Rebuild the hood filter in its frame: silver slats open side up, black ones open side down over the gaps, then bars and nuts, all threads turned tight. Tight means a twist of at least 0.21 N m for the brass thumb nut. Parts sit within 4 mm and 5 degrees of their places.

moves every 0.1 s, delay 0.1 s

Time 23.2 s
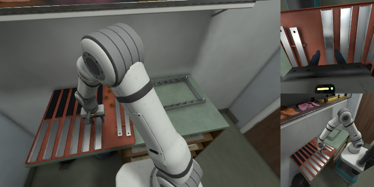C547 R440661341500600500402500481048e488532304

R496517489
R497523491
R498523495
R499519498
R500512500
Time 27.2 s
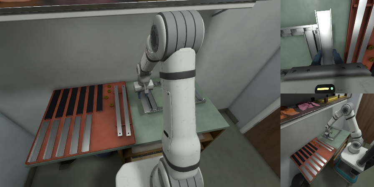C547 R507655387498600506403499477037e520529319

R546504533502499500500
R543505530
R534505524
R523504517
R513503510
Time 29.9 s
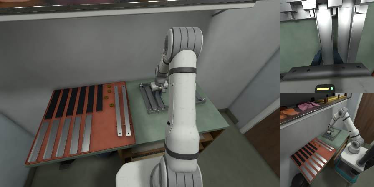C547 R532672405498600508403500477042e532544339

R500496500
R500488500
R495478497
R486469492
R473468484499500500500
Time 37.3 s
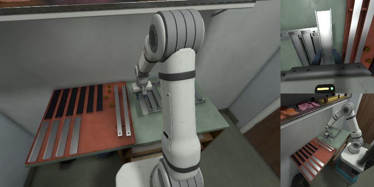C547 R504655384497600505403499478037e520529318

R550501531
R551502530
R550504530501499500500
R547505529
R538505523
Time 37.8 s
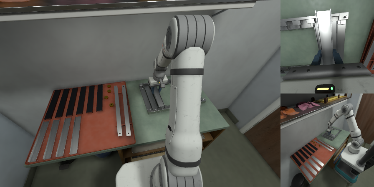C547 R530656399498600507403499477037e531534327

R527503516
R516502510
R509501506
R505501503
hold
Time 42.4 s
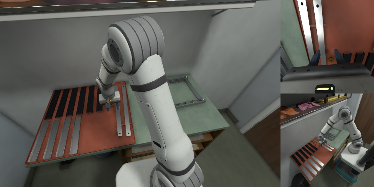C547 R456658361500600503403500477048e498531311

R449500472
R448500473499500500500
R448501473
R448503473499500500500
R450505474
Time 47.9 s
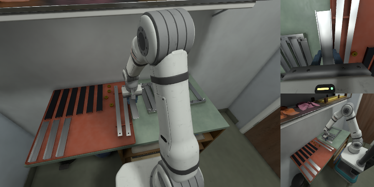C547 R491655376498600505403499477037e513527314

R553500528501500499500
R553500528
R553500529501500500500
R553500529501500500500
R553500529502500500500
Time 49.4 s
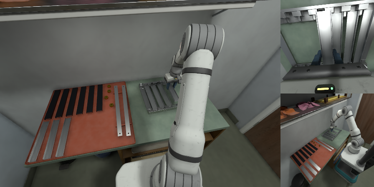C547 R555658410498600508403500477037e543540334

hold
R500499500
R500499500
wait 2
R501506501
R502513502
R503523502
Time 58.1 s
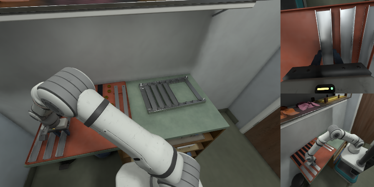C547 R391672328499600500402499481037e458554300

R521461510
R536465517
R547475522501499499500
R552485525
R554491525
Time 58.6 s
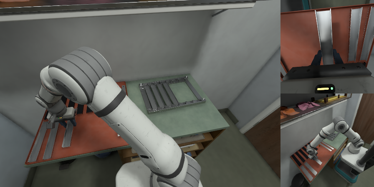C547 R407656335499600500402499480037e470542300

R555496526
R555499526501500500500
R555500527
R555500526
R555499526501500500500
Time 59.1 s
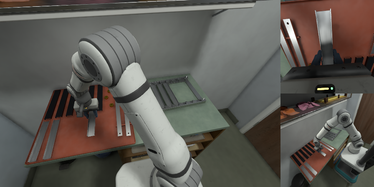C547 R434655349499600501402499480037e486533305

R555499526
R555499526501499499500
R555500527501499499500
R554500527
R555499527501500500500
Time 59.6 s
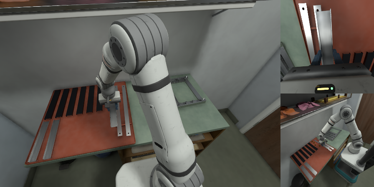C547 R462655362498600503402499479037e500529309

R555499526
R555500526501499500500
R554500526502499499500
R554500527
R555499527
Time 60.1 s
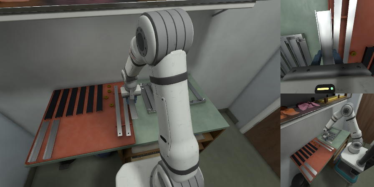C547 R489655375498600504402499478037e512528314

R555500527501500500500
R555500527
R554500527
R555499527
R555499527501499499500
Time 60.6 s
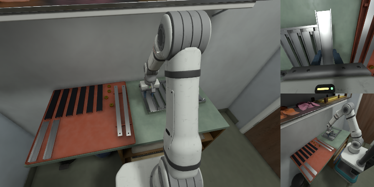C547 R517655389498600505402499478037e524529320

R555499526
R554500526501500500500
R554501526501500500500
R555502527
R555503527
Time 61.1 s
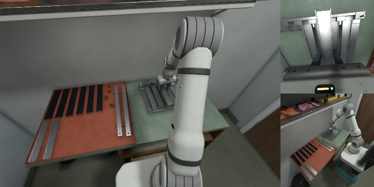C547 R544655402498600507403499477037e537534328

R553504525501500500500
R543505521
R532504515
R519503510
R512501506
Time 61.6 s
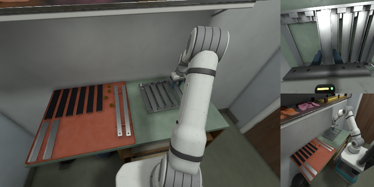C547 R566657412497600507403499477037e548543336

R506501503
R504500501
hold
hold
hold
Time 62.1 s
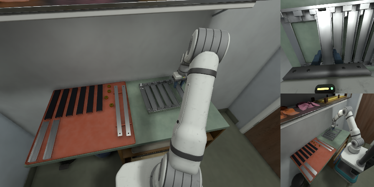C547 R568658414498600508403499477037e550544337

R501506502
R502513503
R503523502
R503527499
R502526497
R501520498
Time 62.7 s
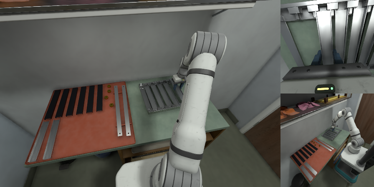C547 R569666414498600507403499477037e552548341

R500513499
R499508500
R499505500
hold
R500501500
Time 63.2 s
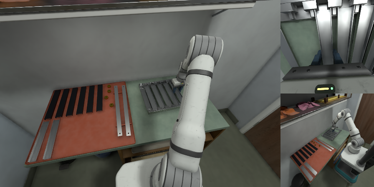C547 R570672414498600507403499477037e552552343

hold
hold
R500500500501500500510
R500500500501500500505
hold
hold
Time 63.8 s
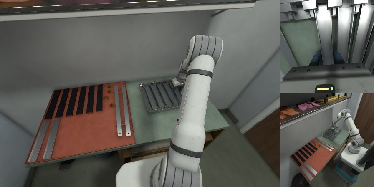C547 R570673414498600507403499477046e553552343

hold
hold
R500495500
R500487500
R493476497
R480468491
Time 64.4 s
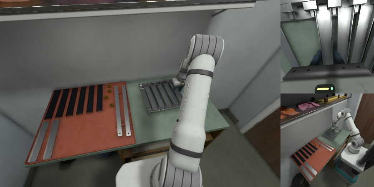C547 R570669414498600508403500477042e552549341

R465469485
R454477480
R448487477
R445493476499500500500
R444497475
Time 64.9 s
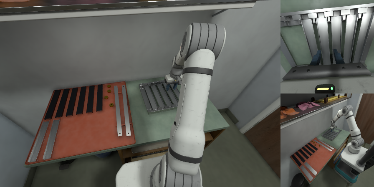C547 R552658407498600508403500477042e542539333

R444499476499500500500
R445500476499500500503
R445500476
R445500475
R444499476499500501500
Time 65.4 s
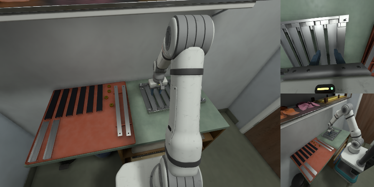C547 R522658393499600506403500477045e526532324

R444499476
R444500476499500500500
R445500475499500500500
R445500476
R445500476499500501500
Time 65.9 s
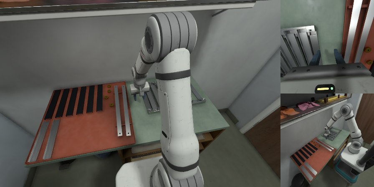C547 R494657381499600505403500477045e513530318

R444500476
R444500476499500500500
R445500475498500500500
R445500475
R444500476
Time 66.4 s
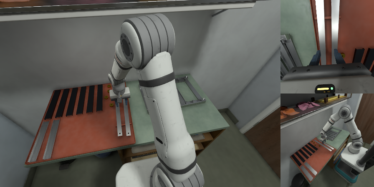C547 R469657370499600504403500477045e503530314

R444500476499500501503
R444500476
R445500476499500500500
R445499476
R445500476
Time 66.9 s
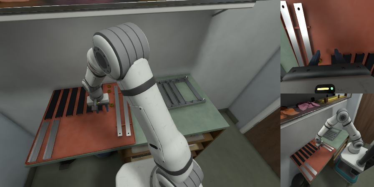C547 R441657357499600502403500478048e489534310

R445500476499500501500
R445500476
R444500476
R444500476499500500500
R444501476
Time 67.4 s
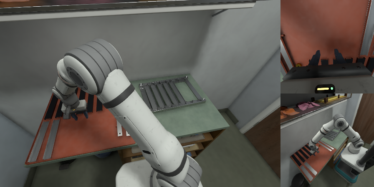C547 R413658345499600502403500478048e475541305

R445503476
R446505476
R451506479499500501500
R461506484
R474505489
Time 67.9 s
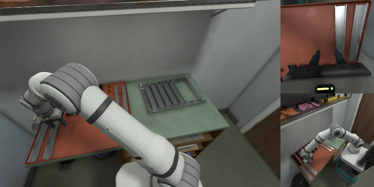C547 R386659333500600500403500478048e459553301

R484503493
R491502496
R496501498
R498500499
hold
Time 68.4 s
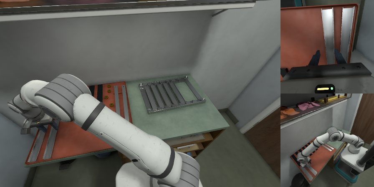C547 R377661330500600500403499478048e454559300

hold
hold
R499504495
R497509490
R496517488
R497523490
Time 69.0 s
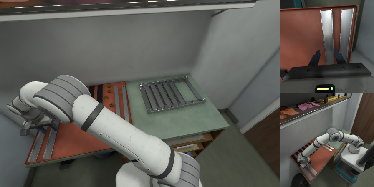C547 R376663327499600500403499478048e453560299

R499523494
R500519497
R500512499
R500509500
R500504500
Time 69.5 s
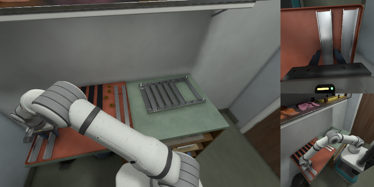C547 R376672325499600500403499478048e450564299

hold
R500500500
R500500500500500500460
R500500500500500500460
R500499500500500500460
hold
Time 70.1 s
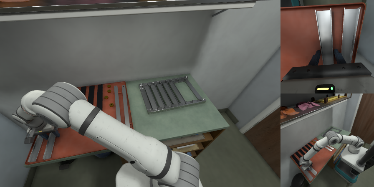C547 R376674325499600500403499478048e450565299

R500500500500500500461
hold
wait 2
R500491500
R502482500
R509468504
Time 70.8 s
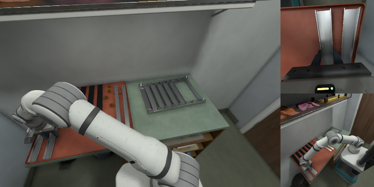C547 R376673325499600500403499478037e450564299

R520462508
R533464515
R544474520
R551485523501500499500
R553491524
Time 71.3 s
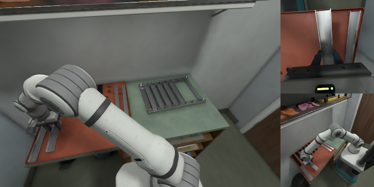C547 R390656332499600500403499478037e465547300

R554496523
R554498524
R554499524
R554499524501500500500
R554499524
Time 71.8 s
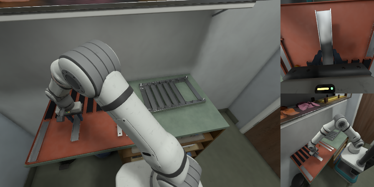C547 R414655342499600501403499478037e477538303

R554500524
R554500524
R554500524501500500500
R554499524
R554499523
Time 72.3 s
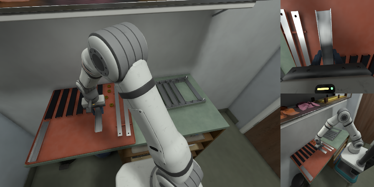C547 R442655355498600502403499477037e491532307

R553499523501500499500
R553500524
R554500524
R554499524501500500500
R554499524
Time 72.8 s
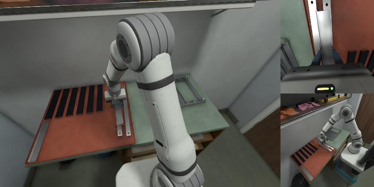C547 R469655367498600503403499477037e504529311

R554499524
R554500524501500499500
R554500524
R553500524
R553500524501500500500
